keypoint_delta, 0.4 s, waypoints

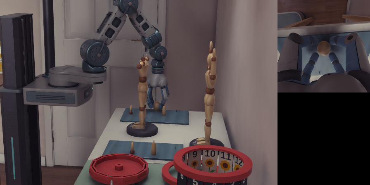R 98 586 2011, 0 100 0, 57 0 -82, 49, tips 0 -34 158, 34 0 157, 0 34 158, -34 0 157. Base. Camera 631, 0 25 97, 100 -1 0

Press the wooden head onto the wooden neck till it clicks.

R500500500508500488492500511t500508500i492500500m500492500r508500500 B500500500
